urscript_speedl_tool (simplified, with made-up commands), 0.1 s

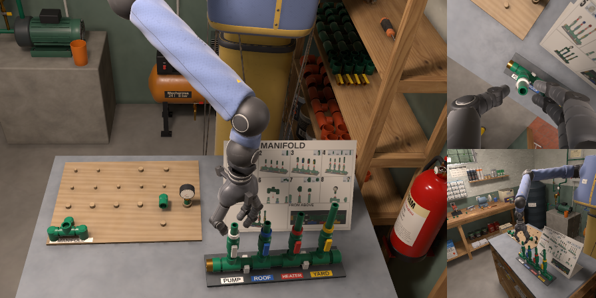R 80 1045 839, -1 100 -2, 81 2 59, 44, tips 0 -34 177, 15 33 178, -15 32 178. Base. Camera 2092, 3 68 73, 100 -5 0

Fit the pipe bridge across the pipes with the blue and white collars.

speedl(in_tool([0.030, -0.028, -0.139, 0.04, 0.04, -0.09]), a=5)
rq_move(174)
set_thumb([0.000, 0.000, 0.000])
set_index([0.000, 0.000, 0.000])
set_middle([0.000, 0.000, 0.000])
set_base([0.000, 0.000, 0.00])
